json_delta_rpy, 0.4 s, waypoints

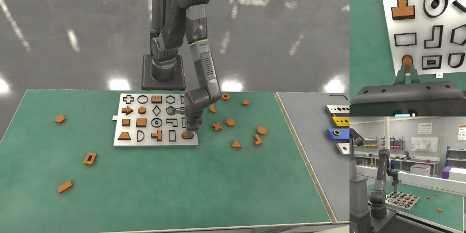R 510 102 56, 0 1 -100, -100 -1 0, 12. Base. Camera 1004 -47 853, -59 9 -80, 6 100 7

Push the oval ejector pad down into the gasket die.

{"arm": {"position": {"x": -0.2, "y": 0.3, "z": -11.3}}}
